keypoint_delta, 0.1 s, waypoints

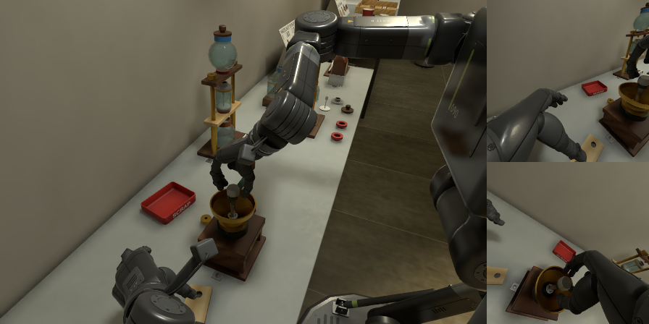R -11 441 518, 1 100 0, -83 0 55, 41, tips 15 19 124, 24 74 125, 6 75 125, -10 40 66, -21 39 60. L -124 488 338, 20 83 53, 80 17 -57, 96, tips 15 12 123, 21 -106 124, 4 -106 125, -13 -107 122, -28 -104 102. Base. Camera 650, 1 58 81, 100 -2 0

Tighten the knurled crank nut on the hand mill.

R499500501496499501505499497t500502500i500497500m500497500r500500500l500500499 L500500500501499501500499500 B500500500
